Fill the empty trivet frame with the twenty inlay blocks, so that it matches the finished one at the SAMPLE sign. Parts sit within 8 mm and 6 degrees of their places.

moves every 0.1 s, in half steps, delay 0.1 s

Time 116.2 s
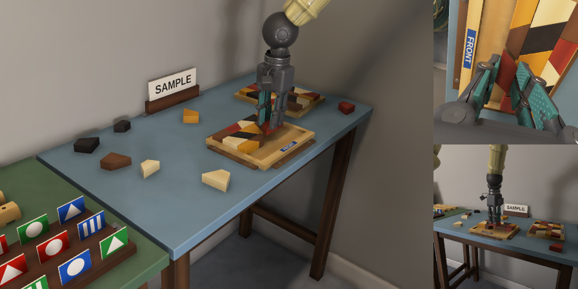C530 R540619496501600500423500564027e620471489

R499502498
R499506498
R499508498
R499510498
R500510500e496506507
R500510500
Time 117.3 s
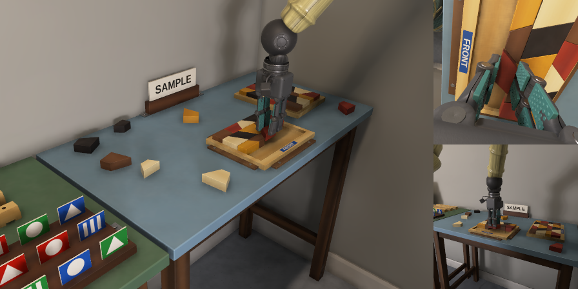C530 R540623495501600500423500564027e616473491

R496504499
R493500498
hold
R498500501500500500510
R498500501500500500507
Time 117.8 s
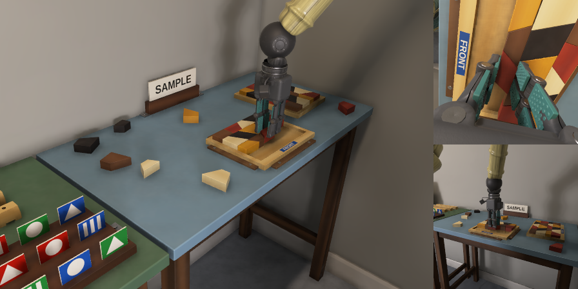C530 R539624495501600500423501564027e615473491

hold
hold
hold
hold
hold
R500490500
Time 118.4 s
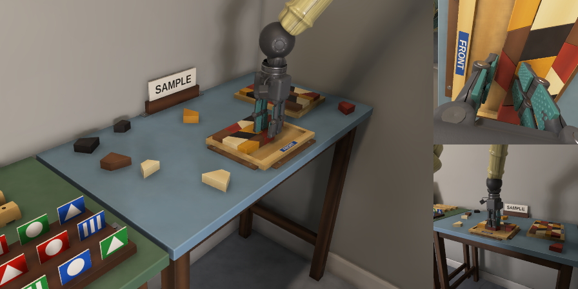C530 R539624495501600500423501564034e615474491

R499478498500500500506
R490466493501498502500
R474460482
R447464467500498500500
R422474451499496498500
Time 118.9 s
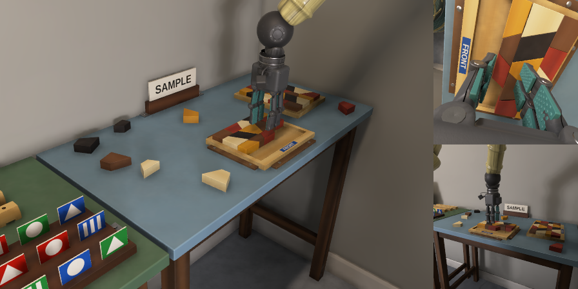C530 R535617493500600501423500563040e617471489

R405488442499496498500
R400496439500496500500
R397498438501496502500
R397498438499496502500
R395500436499494502500
